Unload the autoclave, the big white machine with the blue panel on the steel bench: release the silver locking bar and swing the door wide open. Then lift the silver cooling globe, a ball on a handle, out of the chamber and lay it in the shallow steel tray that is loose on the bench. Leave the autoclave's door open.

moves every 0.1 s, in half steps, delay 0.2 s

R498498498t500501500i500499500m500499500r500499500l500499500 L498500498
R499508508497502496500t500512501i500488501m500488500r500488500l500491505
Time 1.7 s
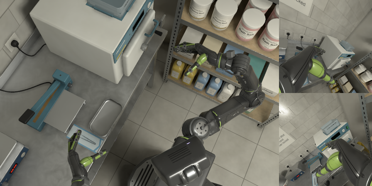C570 R546769380411534470468499595096t515488623i521606624m504606625r487607622l472604602e632821361 L461772299552538577581506442096t515512623i521394624m504394625r487393622l472396602e434823217

R499526526493506493500t500512501i500486501l500492504
R498544547489510489500t500514501i500487500m500488500r500489500
R498558565486514486500t500513500i500488500m500488500r500488500l501489503
R499568573484516482500t500506500i500495500m500488500r500489500l500494502 L500498498
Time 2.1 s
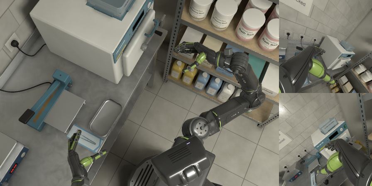C570 R546773384411536471471504596079t515499624i521592625m504595625r488595622l472595607e632821360 L461772299552538577581506442096t515512623i521394624m504394625r487393622l472396602e434823217

R500568575484518482500t500505500i500495500m500495500r500496500l500495501
R500570575484518482500t500501500i500499500m500501500r500497500l499499499
R500568575484518482500t500508500i500495500m500500499l499501499
R498568575482518482500t500499500i500499500m500499500l499502498
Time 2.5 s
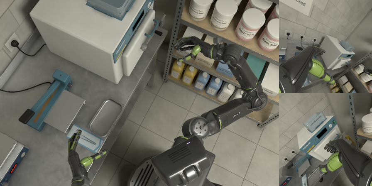C570 R547791403414545477486521597060t515509625i521583625m504585625r488585622l473583611e634819357 L461772299552538577581506442096t515512623i521394624m504394625r487393622l472396602e434823217

R497568573482518482500t500506500i500496500m500496500
R497570573484518482500t500499500i500501500m500498500l499503499
R498568575484516482500m500499500l500502499e484482530
R498566575484516482500e479482537
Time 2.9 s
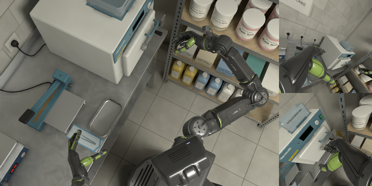C570 R547807420418553481502535593053t515514625i521580625m504582625r488583622l472585609e633814360 L461772299552538577581506442096t515512623i521394624m504394625r487393622l472396602e434823217

R498568575484518482500e473484542
R499568573484518482500
R499570573484518482500
R497568573484518482500
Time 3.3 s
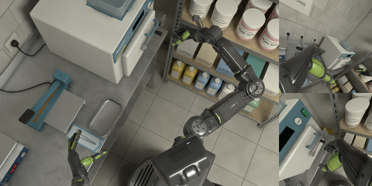C570 R547821435422561483516545588055t515512625i521582625m504582625r488583622l473585609e629811367 L461772299552538577581506442096t515512623i521394624m504394625r487393622l472396602e434822217

R498566575484516482500
R499560567486514484500
R499546551489512489500
R498526531493510493500
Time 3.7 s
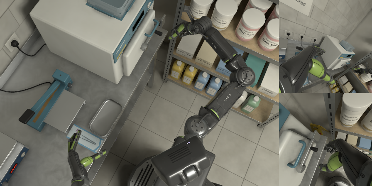C570 R547837452429569483533553578055t515512625i521582625m504582625r488583622l473585609e619808378 L461772299552538577581506442096t515512623i521394624m504394625r487393622l472396602e434823217

R499508508
hold
hold
R502496498
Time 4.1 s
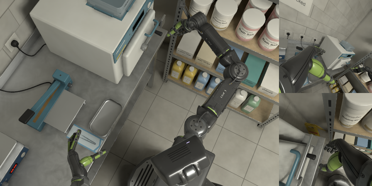C570 R547843458431571484539555574055t515512625i521582625m504582625r488583622l473585609e613808383 L461772300552538577581506442096t515512623i521394624m504394625r487393622l472396602e434823217

hold
hold
R499494496
hold
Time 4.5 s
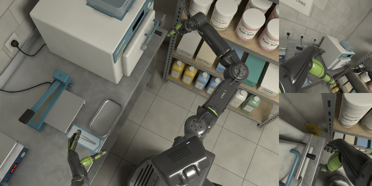C570 R547843458431571484539555574055t515512625i521582625m504582625r488583622l473585609e613808383 L461772299552538577581506442096t515512623i521394624m504394625r487393622l472396602e434823217

hold
R500496498t500501500i500499500m500499500r500499500l500498500
R488500500t500505500i500495500m500495500r500495500l500494500
R472504502l500494500
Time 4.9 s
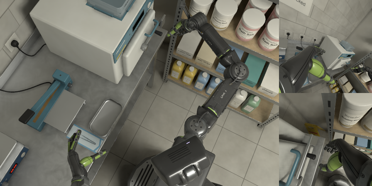C570 R547842458431571484539555574055t515512625i521582625m504582625r488583622l473584609e613808383 L461772299552538577581506442096t515512623i521394624m504394625r487393622l472396602e434823217

R458508502t500504500i500495500m500495500r500495500l500494500
R450510503t500504500i500495500m500495500r500495500l500494500
R452514500t500504500i500495500m500495500r500495500l500494500
R464516499t500504500i500495500m500495500r500495500l500494500
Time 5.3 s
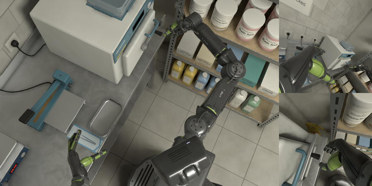C570 R540844458431571484539555574045t515517625i521576625m504576625r488577622l473577609e610808385 L461772299552538577581506442096t515512623i521394624m504394625r487393622l472396602e434823217

R475514497t500504500i500495500m500495500r500495500l500495500
R485508496t500505500i500495500m500495500r500495500l500495500 L501498496
R492502497t500505500i500495500m500495500r500495500l500495500
R497500496t500505500i500495500m500495500r500495500l500495500
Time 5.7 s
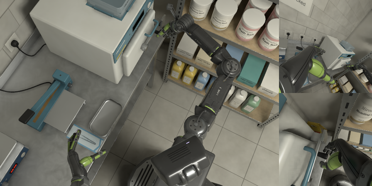C570 R533848459431571484539554574033t515521625i521570625m504570625r488571622l473570609e605809388 L461772299552538577581506442096t515512623i521394624m504394625r487393622l472396602e434823217

Rt500505500i500495500m500495500r500495500l500495500
Rt500505500i500495500m500495500r500494500l500496500
Rt500505500i500499500m500495500r500494500l500496500
Rt500505500m500495500r500494500l500496500
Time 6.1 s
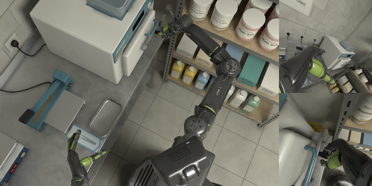C570 R532848459432571484540554574020t515528625i521564626m504563625r488563622l472563609e605809389 L461772299552538577581506442096t515512623i521394624m504394625r487393622l472396602e434823217

Rt500505500m500495500r500494500l500496500
R499494496t500506500m500495500r500494500l500496500
R499486496502500500500t500502499i500498499m500499499r500497500
R499478496504500497500t501512496i500491498m500497498
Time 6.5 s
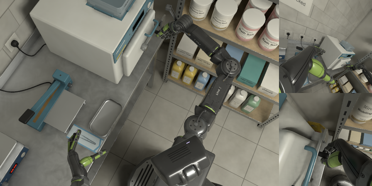C570 R532848459432571484539554574013t515533625i521565626m504558626r488556622l472558609e605809389 L461772299552538577581506442096t515512623i521394624m504394625r487393622l472396602e434823217

R499468494506500497500t502523490i499485495m500494496
R499462490508500497500t504531486i499482494m500492496
R501462490509500495500i499483493
R503462492510500497500t504525488i499483493m501497499
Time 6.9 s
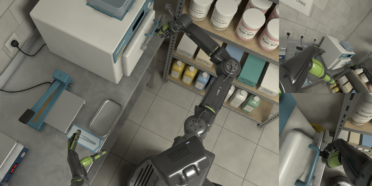C570 R531843457433573487540551576002t515540623i521561625m504553623r488554622l472556609e605809389 L461772299552538577581506442096t515512623i521394624m504394625r487393622l472396602e434823217

R507468493506502497500i499483493
R515474490504506497500i500483493r500499500l500499500
R524482483504508499500
R537488475502512502500t503522490i500484494m500497499e534502479 L503498496
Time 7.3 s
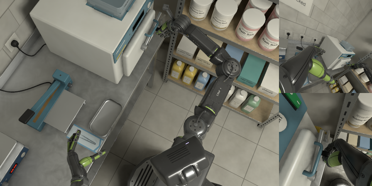C570 R530838455435576490542546578000t515542622i519560624m505551622r488554622l472556609e605809388 L460772299552538577581506442096t515512623i521394624m504394625r487393622l472396602e434822217

R550492463500518502500
R556492450500522500500
R558492438500524500500
R556492432500526500500t502523488i500484493
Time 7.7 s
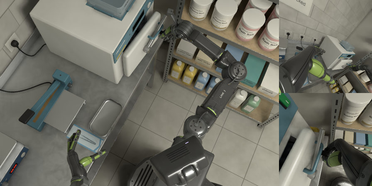C570 R536837448434575497550546574000t516542622i520559624m505550622r488553622l472555609e612808384 L461772299552538577581506442096t515512623i521394624m504394625r487393622l472396602e434822217

R549492431500526500500
R544492434500524502500e539502457
R537492445500520502500t501522489i501484494m500498499e533502461
R531490460500516500500e523500473
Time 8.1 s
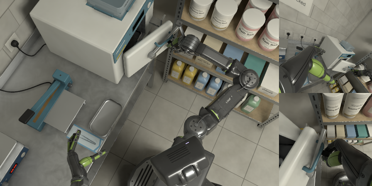C570 R545837433435576510563545563000t517542622i519559624m505549622r488553622l472555609e623806374 L460772299552538577581506442096t515512623i521394624m504394625r487393622l472396602e434823217

R523490477
hold
R516490502t499523489
R516490502
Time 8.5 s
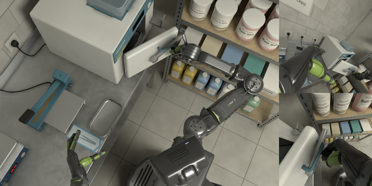C570 R547837426436576515568546557000t518542622i521559624m505549622r488553622l472555609e627807369 L460772299552538577581506442096t515512623i521394624m504394625r487393622l472396602e434823217

Rt498518492i499488495
Rt499506498i500496499
R518488502t500499500i500501500m500501500r500501500l500501500
R518486500t500498499i501503500m500504500r500504500l500504500
R518482500t500498499i500505500m500505500r500506500l500506500
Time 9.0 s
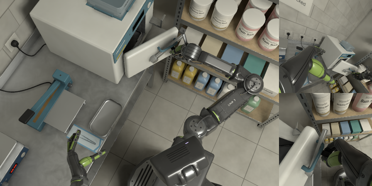C570 R548837426436576515568546558000t518539623i521559625m505549622r488553622l472555609e627807369 L460772299552538577581506442096t515512623i521394624m504394625r487393622l472396602e434823217

R524472497504496499500t499488499i500516500m500516501r500519500l499515501
R531458494506490497500t498487499i500518500m500515500r500516500l500516500 L500498498
R530442496507480495500t498488499i500510500m500519500
R520430501511472492500t499495500i500498500m500509501r500504500l501506500
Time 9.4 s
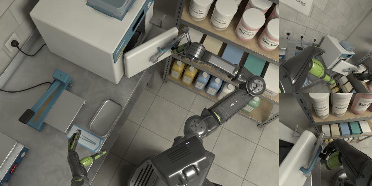C570 R552833426436576515567544560026t517526624i521572625m505563624r487567622l471567610e629807367 L461772299552538577581506442096t515512623i521394624m504394625r487393622l472396602e434823217

R507426507513470490500t499500501m499502501 L497500496
R497428510513468492500e486502520
R498430512513468492500t500502501e483506524
R498430514515470492500
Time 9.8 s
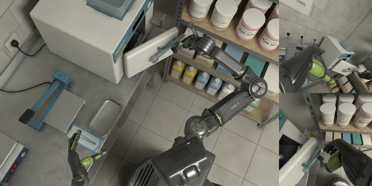C570 R556819427439579508555535576040t515519624i521574625m504574625r488574622l472576610e629806365 L461772299552538577581506442096t515512623i521394624m504394625r487393622l472396602e434823217

R488436520515470490500
R475444527515468490500
R455464544513470492500
R439480560513470492500
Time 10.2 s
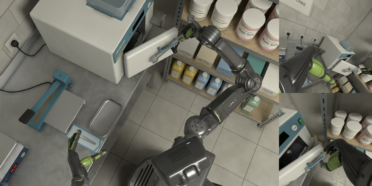C570 R554804431443582502536523590038t515520625i521573625m504574625r488574622l472576610e624806372 L461772299552538577581506442096t515512623i521394624m504394625r487393622l472396602e434823217

R429490570513472492500
R427498570513474492500
R428512568513474492500
R437526561513474494500
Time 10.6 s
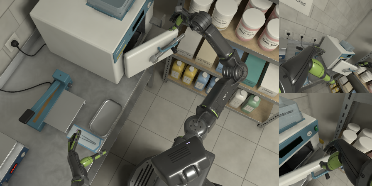C570 R541801445448586497516513598038t515520625i521573625m504574625r488574622l472576610e611805384 L461772299552538577581506442096t515512623i521394624m504394625r487393622l472396602e434823217

R461550537511478494500
R485566510510484497500
R508564485508486499500
R522550465506486499500e565482457
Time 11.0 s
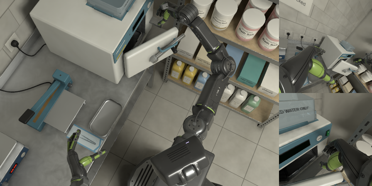C570 R529812456454589494496505600038t515521625i521573625m504574625r488574622l472576610e603807390 L460772300552538577581506442096t515512623i521394624m504394625r487393622l472396602e434823217

R526526452504486499500
R525506446504486501500
R525504442502486502500
R524498438502486502500t499498500
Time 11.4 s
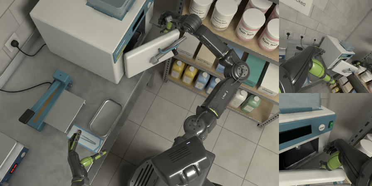C570 R534819448455589493486501599036t517522624i521573625m504573625r488574622l472576610e612804383 L461772299552538577581506442096t515512623i521394624m504394625r487393622l472396602e434823217

R521498429504484501500
R516496419504480501500t499498500
R511496412504476501500
R504496409504474501500e536516455
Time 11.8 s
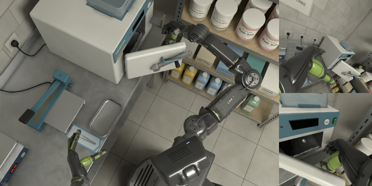C570 R538819434455589490475498597037t515521624i521573625m504573625r488574622l472576610e623802373 L461772300552538577581506442096t515512623i521394624m504394625r487393622l472396602e434823217

R496498408504474501500
R486498411504474501500
R479498414504474501500
R473498417504474501500
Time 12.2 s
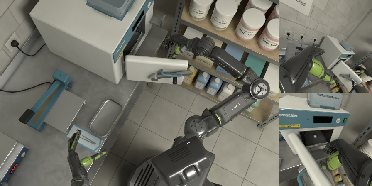C570 R539819414457589485457494590038t515520624i521573625m504573625r488574622l472576610e631804363 L461772299552538577581506442096t515512623i521394624m504394625r487393622l472396602e434823217

R470498425504476501500
R469498433504480501500
R470498441504482501500t501500500
R473496447502482502500
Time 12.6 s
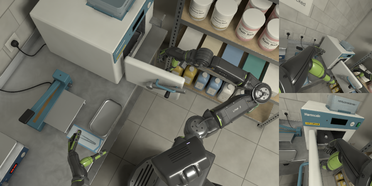C570 R533819397459589480441490580038t514520624i521573625m504573625r488574622l472576610e633806360 L461772299552538577581506442096t515512623i521394624m504394625r487393622l472396602e434823217

R478496458502486502500e495510511
R482500474502492500500
R486508502500500500500
R488516532498508498500
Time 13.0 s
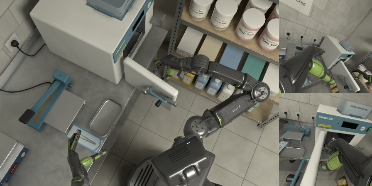C570 R528819387460589478432488573038t515520624i521573625m504573625r488574622l472576610e632807361 L461772299552538577581506442096t515512623i521394624m504394625r487393622l472396602e434823217

R485526558498518498500
R483534573500524498500
R482536577499524496500
R482536579499524496500
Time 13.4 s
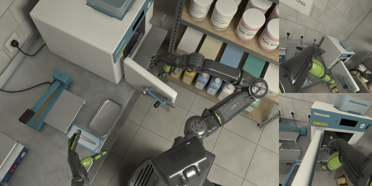C570 R525824396460589480439489578038t515520624i521573625m504573625r488574622l472576610e630806365 L461772299552538577581506442096t515512623i521394624m504394625r487393622l472396602e434823217

R480536581500526498500
R482536579500526498500
R482534579501526496500e463508541
R482534575501524496500
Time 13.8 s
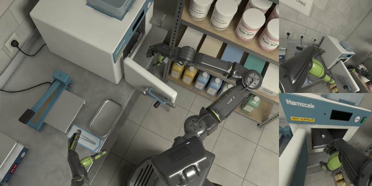C570 R521832414459590487454492588038t515520624i521573625m504573625r488574622l472576610e624803372 L461772299552538577581506442096t515512623i521394624m504394625r487393622l472396602e434823217

R484528563500520498500
R490520546500516498500
R495508523
R501500506
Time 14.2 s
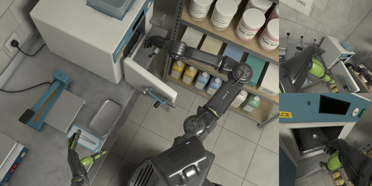C570 R517840430460591492468494595038t515520624i521573625m504573625r488574622l472576610e616805380 L461772300552538577581506442096t515512623i521394624m504394625r487393622l472396602e434823217

R502496498502502500500
hold
hold
R502498498
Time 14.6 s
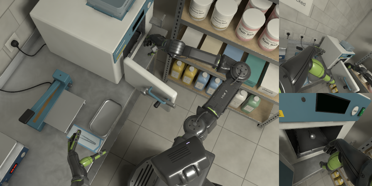C570 R517841432460591494471493595038t515520624i521573625m504573625r488574622l472576610e614805382 L461772299552538577581506442096t515512623i521394624m504394625r487393622l472396602e434823217

hold
R492502503t500488500i500512500m500512500r500512500l500512500
R475508511t500476500i500524500m500519501r500522500l500519497
R458516520t500472499i500529499m501526501r500524500l501520494
R443522528t500479498m500521500r500517499l501513494
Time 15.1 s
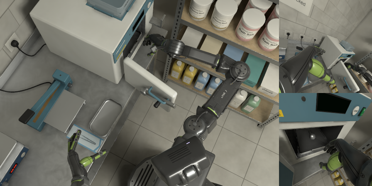C570 R515841433460591494471493595052t515514625i521581625m504580625r487581622l472585610e614805382 L461772299552538577581506442096t515512623i521394624m504394625r487393622l472396602e434823217

R434528533m500513499r500510499
R434530533r500507499l499506497
R443534530l498506497
R462542519r500502500
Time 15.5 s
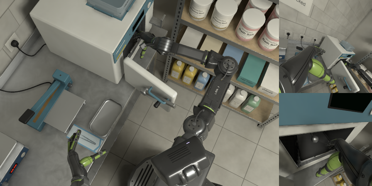C570 R502848440460592494471493595096t515488623i521605624m504605626r487604622l473599605e603809390 L461772300552538577581506442096t515512623i521394624m504394625r487393622l472396602e434823217

R483548506
R498548498
R515536492
R528514484
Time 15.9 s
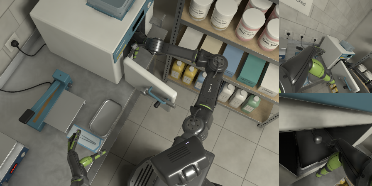C570 R495858444460592494471493595096t515487623i521605624m504606625r487607621l472605602e593813394 L461772299552538577581506442096t515512623i521394624m504394625r487393622l472396602e434823217

R539502477
R547496472
R554496469
R560496468
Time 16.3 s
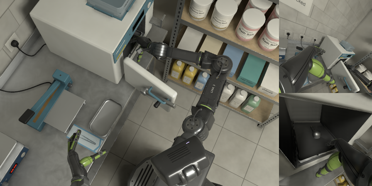C570 R502862440460591495471493595096t515488623i521605624m504606625r488608621l471605602e598811392 L461772299552538577581506442096t515512623i521394624m504394625r487393622l472396602e434823217

R564498465r499498501e552476465
R564498465r499497501e551480461
R564498465
R564498463r498497501
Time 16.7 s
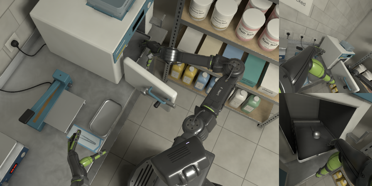C570 R514861433460591495471492595096t515488623i521605624m504606625r488609621l471605602e610805385 L461772299552538577581506442096t515512623i521394624m504394625r487393622l472396602e434823217

R558498466r498497501
R545498474
R528498484
R513498492
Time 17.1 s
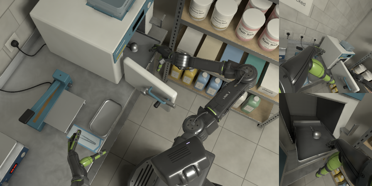C570 R527861427460591495471492595096t515488623i521605624m504606625r488608622l471605602e620800375 L461772299552538577581506442096t515512623i521394624m504394625r487393622l472396602e434823217

hold
hold
hold
R496482503t500512501i500484501m500488500r500499500l501491505
R495462507r500500499
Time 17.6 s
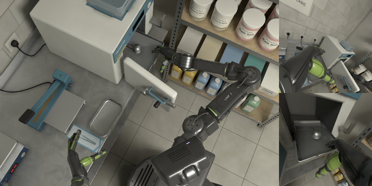C570 R530861425460591495471493595096t515488623i521605624m504606625r488607622l471605602e623798372 L461772299552538577581506442096t515512623i521394624m504394625r487393622l472396602e434823217

R491444511t500514501i500488500m500488500r500501500l501491504
R488436518t500505500m500495500r500501500e497502504
R473444526t500505500m500495500
R460462532t500504500i500498500m500499500l500497501
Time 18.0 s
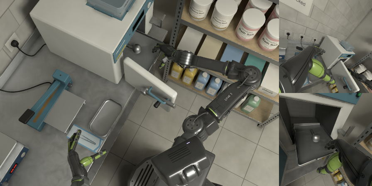C570 R529853428460591494471493595074t515502624i521589625m504593625r487607622l473594607e622797373 L461772299552538577581506442096t515512623i521394624m504394625r487393622l472396602e434823217

R448484533t500509500i500495500m500498500r500499500
R444500532t500501500i500501500r500485501l500498501
R447510529t500498500i500502500
R455514524m500499500
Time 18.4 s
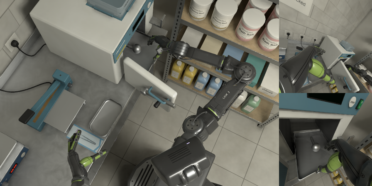C570 R521846434460591494471493595066t515507624i521586625m504590625r487607622l473591608e616800379 L461772299552538577581506442096t515512623i521394624m504394625r487393622l472396602e434823217

R460516519r500494499
R464518517
R472522514
R479524511
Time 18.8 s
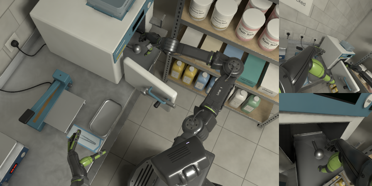C570 R510850440460591494471493595068t515506624i521588625m504589625r487591622l473591609e607806387 L461772299552538577581506442096t515512623i521394624m504394625r487393622l472396602e434823217

R485522508
R489520506
R493516505
R494512503
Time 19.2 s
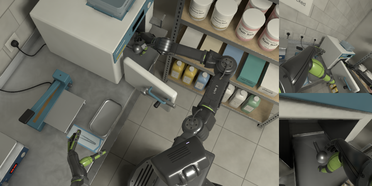C570 R505855443460592494471493595068t515505624i521588625m504589625r487589622l473591609e601809391 L461772299552538577581506442096t515512623i521394624m504394625r487393622l472396602e434823217

R498506498
hold
R502496498
hold
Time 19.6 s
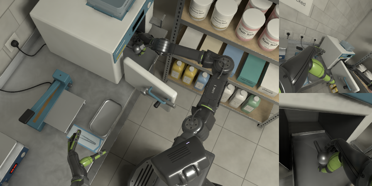C570 R503859444460591494471493595068t515505624i521588625m504589625r487589622l473591609e600810392 L461772299552538577581506442096t515512623i521394624m504394625r487393622l472396602e434823217

Rt500504500i500495500m500495500r500495500l500495501
R500498500l500494501
R500502500t500504500i500495500m500495500r500495500l500495500
R500504500t500504500i500495500m500495500r500495500l500496500
R502502500t500504500i500495500m500495500r500495500l500496500
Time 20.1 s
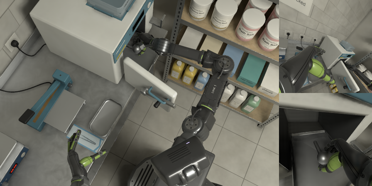C570 R503859445460591494471493595060t515509624i521584625m504584625r487584622l473585610e600810392 L461772299552538577581506442096t515512623i521394624m504394625r487393622l472396602e434823217

R502502500t500504500i500495500m500495500r500495500l500496500
R502502500t500504500i500495500m500495500r500495500l500496500
R500502498t500504500i500495500m500495500r500495500l500496500
R500500498t500499500i500495500m500495500r500495500l500496500
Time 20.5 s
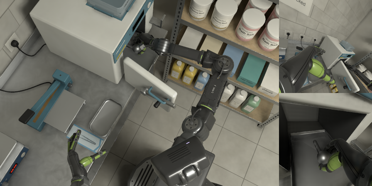C570 R504860445460591494471493595050t515513624i521578625m504578626r487578622l473580609e599810392 L461772299552538577581506442096t515512623i521394624m504394625r487393622l472396602e434823217

Rt500499500i500501500m500495500r500495500l500496500
Ri500501500m500495500r500495500l500496500
Rm500494500r500495500l500496500
Rt500508499i500496499m500498499r500497500l500496500
